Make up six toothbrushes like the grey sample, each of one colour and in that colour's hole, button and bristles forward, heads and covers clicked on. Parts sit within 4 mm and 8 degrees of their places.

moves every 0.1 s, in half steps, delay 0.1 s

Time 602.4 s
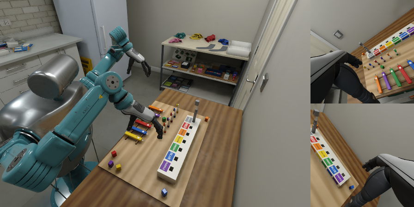C538 R493612354500600500598500479096t515488623i521606624m504606625e429594305 L480605458500600500402500521096t515512623i521394624m504394625e437600519

hold
Lm500502500
Li498500500m500519499
Li496500500m500544485
Li495500500m501554462
Lm502540457
Li498500500m502517470
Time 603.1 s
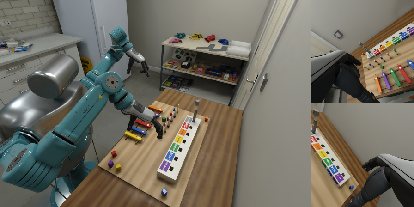C538 R493612354500600500598500479096t515488623i521606624m504606625e429594305 L480605458500600500402500521076t515512623i517395624m505448599e437600519

hold
Lm500501494
Li500501500m500500495
Lt500494501i500506501
L500498500t500489501i500511501
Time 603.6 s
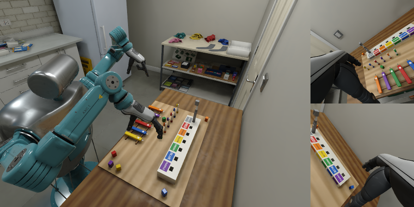C538 R493612354500600500598500479096t515488623i521606624m504606625e429594305 L480605458500600500402500521069t515511623i516397624m506456575e437600519

Lt500488501i500514501
Lt500487500i500514500
Lt500488500i500513500
Lt500487500i500512500
Lt500487500i500512500
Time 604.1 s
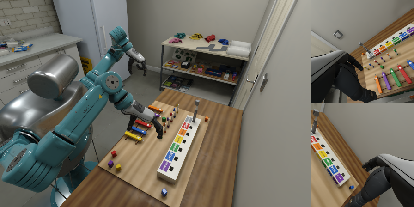C538 R493612354500600500598500479096t515488623i521606624m504606625e429594305 L480605458500600500402500521038t515491624i516419625m506456574e437599519

Lt500489500i500511500
Lt500491500i500505500
R500494500 L500494500t500497500
R498486501e505500503 L498486501t501493499i501510498m500500499e508496497
R496476501e507496505 L496476501t500501500i499501500m499500500e510490497
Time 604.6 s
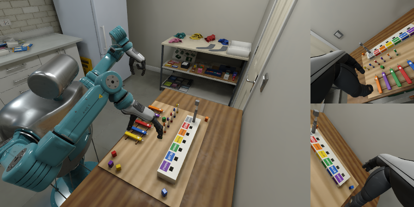C538 R493611354500600500598500479096t515488623i521606624m504606625e429594306 L480604458500600500402500521020t515478624i516430625m506456574e438599519

R496468501e502486506 L496468501t500496500i500503500m500500501e508480497
R497460500e499476508 L497460500t501481495i502516495m500500498e503470495
R500452500499500498500e497470512 L500454500t500498500i500501500m501500500e504464492
R500450500e497468515 L500450500i499494501m500500501e505462491
R500452500e496468514 L500452500500500497500t499509502e502464493
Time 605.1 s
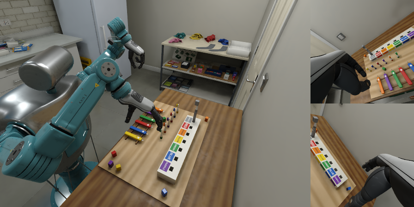C538 R492599354501600500598499479096t515488623i521606624m504606625e429587309 L479592458500600500402500521011t516472624i516435624m507457574e439591517

R500460500e495468509 L500460500i499495501e499466496
R500460500e495468509 L500458500500500500500e499464496
R500456500e493464511 L500456500e498460494
R500458500e495466509 L500460500e496462495
R500462500e495468509 L500464500e498466497
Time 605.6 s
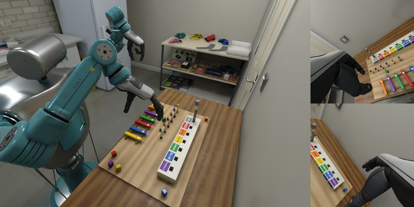C538 R492588354501600500598499479096t515488623i521606624m504606625e428578312 L479581458501600500402501521017t515476624i515430625m506456575e439581515

R500464500e495468509 L500462500e498466497
R500466500e495470507 L500466500e498468497
R500462500e495468509 L500462500e498466497
R502464499e495468509 L500462500e498466497
R500464500e496468508 L500464500e499466496
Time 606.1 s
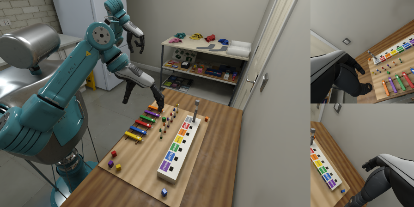C538 R492579354501600500598499479096t515488623i521606624m504606625e426571314 L479572458501600500402501521017t515476624i515430625m506456575e438574515

R500460500e495464509 L502460499e499464496
R500462500e493464508 L502462499e498464497
R501466502e496468508 L500466500e498466497
R503462500e497468510 L500462500e499466496
R502460499e496464508 L503460500e499464496
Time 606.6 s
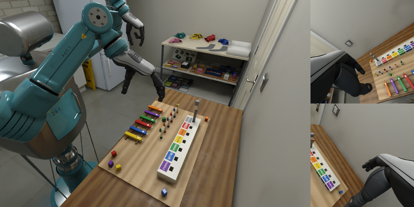C538 R493568354501600500598499479096t515488623i521606624m504606625e425560317 L479561458501600500402501521017t515476624i515430625m506456575e438563513

R500462500e496464508 L500460500e499464496
R500460500e496466508 L500460500e499464496
R500462500e497466510 L500462500e499464496
R500464500e497468510 L502464499e501466494
R502468499e498470507 L502468499e502470496
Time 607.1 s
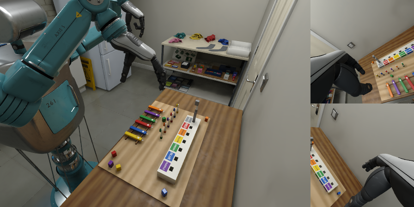C538 R492558354500600500598499479096t515488623i521606624m504606625e424551319 L479551458501600500402501521017t515476624i515430625m506456575e438553512

R502462499e499468508 L503462500e503468495
R501458502501500502500e499464511 L500456500e502464493
R501460502e500466513 L500458500e504464492
R502468499e501472507 L503468500e503470495
R502476499e501480504 L503476500e503476498
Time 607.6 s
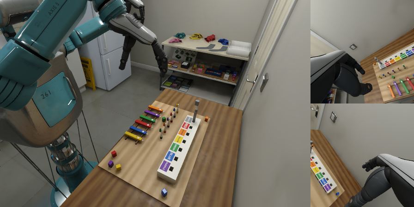C538 R493548354500600500598500479096t515488623i521606624m504606625e424543321 L480541458501600500402501521017t515476624i515430625m506456575e438545510

R502484499e504490505 L502486499501500502500e505488496
Re504502505 Le506500495
hold
R501500502
hold
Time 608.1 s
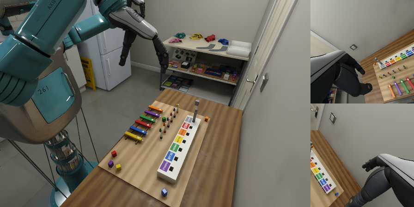C538 R493546353500600500598500479096t515488623i521606624m504606625e425542322 L480539457500600500402500521017t515476624i515430625m506456575e439543510

hold
hold
B501502494
B502506483
B504511471
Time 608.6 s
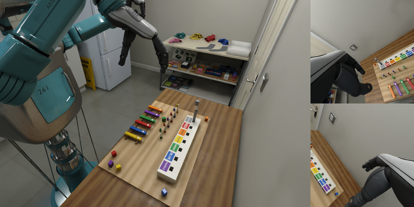C538 R492546351500600500597500477096t515488623i521606624m504606625e423542322 L481539456500600500403500523017t515476624i515430625m506456575e442543509

B506515460
B507518450
B509521442
B510524435
B511526429
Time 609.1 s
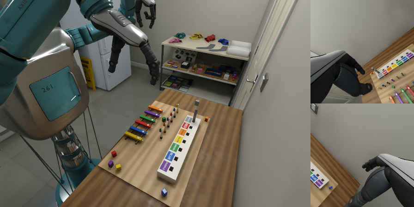C538 R485546335500600500591500458096t515488623i521606624m504606625e412542320 L495539440500600500409500542017t515476624i515430625m506456575e467543500

B512527425
B512527423
B512527423
B511527425
B511526429
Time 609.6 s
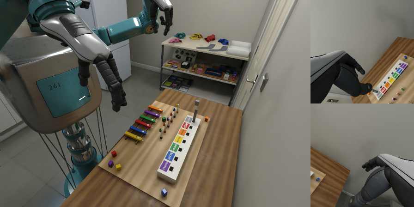C538 R470546315500600500575500434096t515488623i521606624m504606625e395542321 L509539412500600500425500566017t515476624i515430625m506456575e500543477

B510523435
B509521442
B507518451
B506514461
B504510472
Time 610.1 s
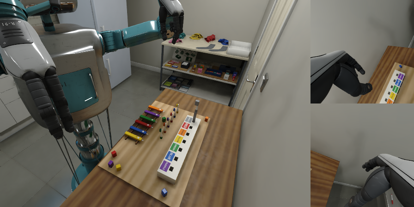C538 R456546304500600500559500420096t515488623i521606624m504606625e384542325 L514539391500600500440500580017t515476624i515430625m506456575e518543456

B502506483
hold
hold
hold
hold
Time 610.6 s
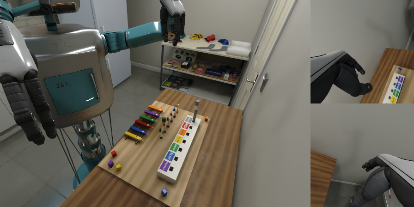C538 R453546302500600500557500418096t515488623i521606624m504606625e382542326 L514539388500600500443500582017t515476624i515430625m506456575e520543453

hold
hold
L499504498500502500500
L498510497501504502500
L498520494505508503500
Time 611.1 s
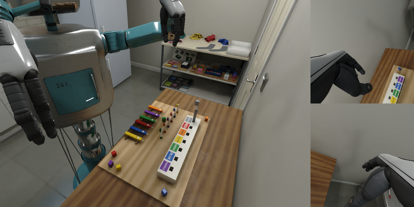C538 R453546302500600500557500418096t515488623i521606624m504606625e382542326 L514540387500600501444499583017t515476624i515430625m506456575e521544453

L498530491507512505500e504520489
L497540487508516507500e506528488
L494550487509518508500e507538489
L493560488510522510500e507544489
L491568489512524511500e507548489
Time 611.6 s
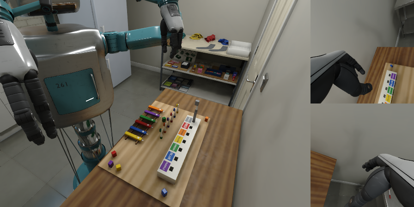C538 R453546302500600500557500418096t515488623i521606624m504606625e382542326 L513550385495600508455491589017t515476624i515430625m506456575e522549451

L488574489511526514500e504552489
L487580490511530517500e503560495
L485586494509532518500e502566499
L482590499511532520500e499570498
L480592503509530521500e495576504
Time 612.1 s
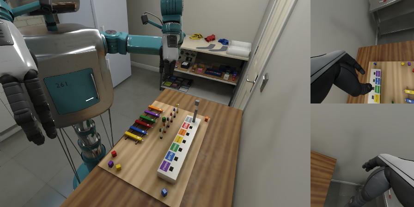C538 R453546302500600500557500418096t515488623i521606624m504606625e382542326 L509573383484596522485476596017t515476624i515430625m506456575e523568449

L478594507506530523500e492576509
L474596513504530525500e488578517
L474594518503530526500e483578521
L473592524500528526500e480576526
L471590528498524527500e476572534
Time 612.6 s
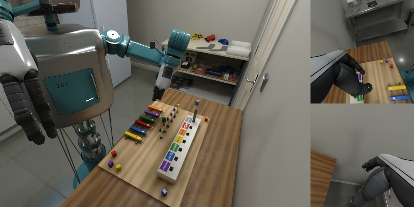C538 R453546302500600500557500418096t515488623i521606624m504606625e382542326 L502595387471591531515473595017t515476624i515430625m506456575e520584452

L469586532498522527500e473568537
L467580536497520525500e470562539
L467576539496516524500e468558543
L471570541495514522500e466552547
L472564542495512522500e466544547
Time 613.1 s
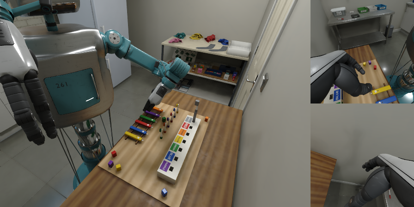C538 R453546302500600500557500418096t515488623i521606624m504606625e382542326 L493618397456583534539483591017t515476624i515430625m506456575e511605465

L472558542493508521500e466538547
L473550540495506519500e466532545
L477544539495506517500e470526539
L480538536496504514500e471520538
L482534532496502511500
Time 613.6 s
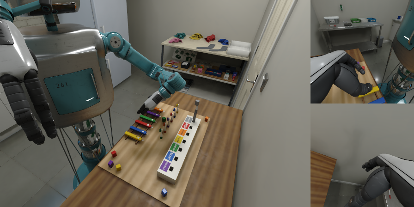C538 R453546302500600500557500418096t515488623i521606624m504606625e382542326 L486630407445577533546494589017t515476624i515430625m506456575e504612475

L484526528497502510500
L486520524498502507500
L489516519497500505500
L493512513498500504500
hold
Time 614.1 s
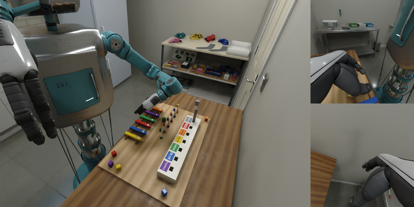C538 R453546302500600500557500418096t515488623i521606624m504606625e382542326 L483636414440573531546500589017t515476624i515430625m506456575e499614483

hold
L500504500
L500520500
L500542500
L500572500
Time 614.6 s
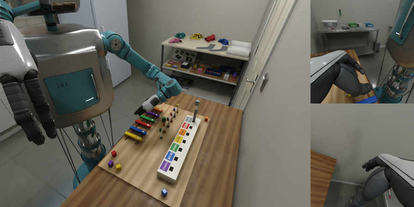C538 R453546302500600500557500418096t515488623i521606624m504606625e382542326 L482641414440573532547500588017t515476624i515430625m506456575e497616484

L500592500
L500602500
L500600500
L498582501
L500558500
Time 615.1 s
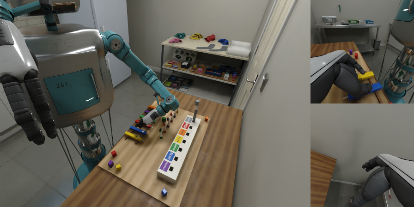C538 R453546302500600500557500418096t515488623i521606624m504606625e382542326 L482663414439573532547500588017t515476624i515430625m506456575e493621481

L501530502
L500510500502500499500
hold
hold
L500514500
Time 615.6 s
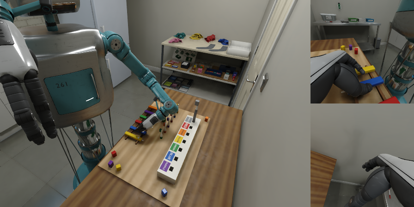C538 R453546302500600500557500418096t515488623i521606624m504606625e382542326 L482669414440573532547500588017t515476624i515430625m506456575e491622479

L500528500497500500500t500497500i500503500
L500534500t500495500i500505500
L502532499i500505500
L500520500t500496500i500505500
Lt500496500i500505500
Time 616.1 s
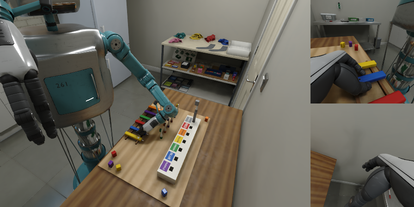C538 R453546302500600500557500418096t515488623i521606624m504606625e382542326 L482676414439573531547501588010t515471624i515435626m506457575e490624477

Li500505500
L502498499t500498499i500504499m500500499
L503486498499500496500t501491497i502510496m500500497
L505470493496500488500t501485495i502515494
L513460484489500480500t501483495i502515495m500500497
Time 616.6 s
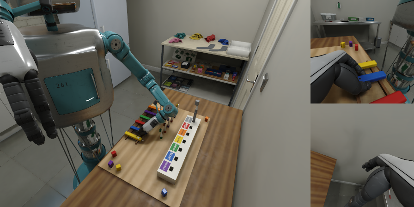C538 R453546302500600500557500418096t515488623i521606624m504606625e382542326 L483674414443576530547500588007t515470624i516439625m506456572e490623479

L523456474486500473500m500500497
L530458464482500468500m500500497
L535462457481500467500t502484495m500500497
L536468456481500467500m500500497
L538470457482498468500
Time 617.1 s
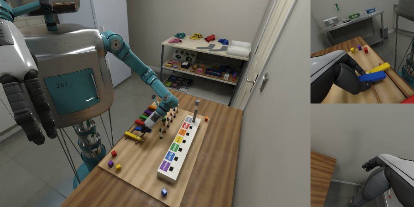C538 R453546302500600500557500418096t515488623i521606624m504606625e382542326 L491665405464591519547500588007t515469624i515439625m506456568e493620481

L538472457483498465500m500500497
L536474456483500465500
L536476456483500465500m500500497
L539478456481500467500e503504485
L539478456481500467500
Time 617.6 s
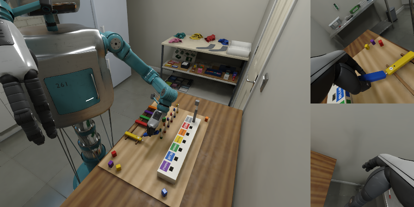C538 R453546302500600500557500418096t515488623i521606624m504606625e382542326 L503658391497600501547500588007t515469624i515439625m507456564e496619477

L538480455483500465500m500499499
L538480455483500465500
L541482455481500467500
L539484456481500467500
L539486456483500465500
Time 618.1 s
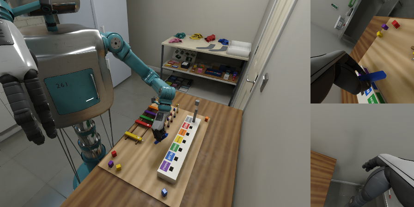C538 R453546302500600500557500418096t515488623i521606624m504606625e382542326 L514652379527595485547501588007t515469624i515439625m507455563e497620473

L541488455483500465500
L542494456483500465500
L543502458483500465500
L541510462482500468500
L532518472484500474500
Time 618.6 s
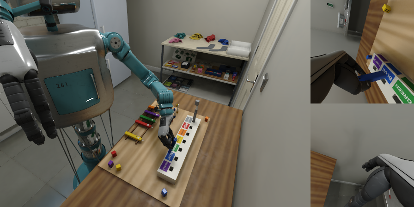C538 R453546302500600500557500418096t515488623i521606624m504606625e382542326 L526651366554579471547500588007t515469624i515439625m507455563e495622468

L522522485489500480500
L508516494
L502506499499500496500
hold
hold
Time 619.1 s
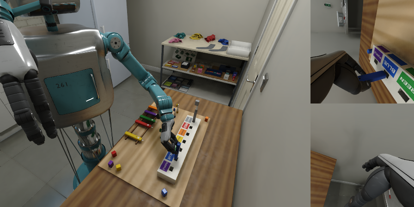C538 R453546302500600500557500418096t515488623i521606624m504606625e382542326 L529654364561572467547500588007t515469624i515439625m507455563e493624468

hold
L500502500497502500500
L501504502496504498500
L501508502
L498510501499502498500
L497512500
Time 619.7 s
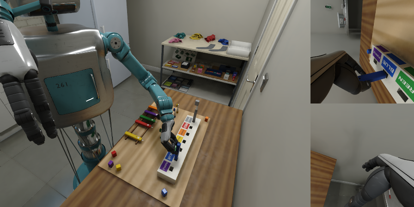C538 R453546302500600500557500418096t515488623i521606624m504606625e382542326 L530655364562570465549501587007t515469624i515439625m507455563e493624469

L500512500
L500508500
hold
L500500500
hold
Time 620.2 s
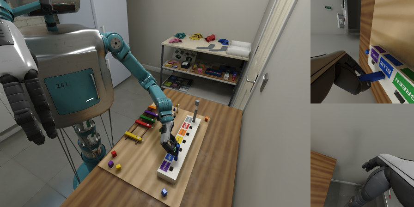C538 R453546302500600500557500418096t515488623i521606624m504606625e382542326 L529657364562570464549501587007t515469624i515439625m507455563e492624470

hold
L502510499e492506496
L500524500
L500528500
L500524500t501487496i502513495
L500514500t501494499i501506499
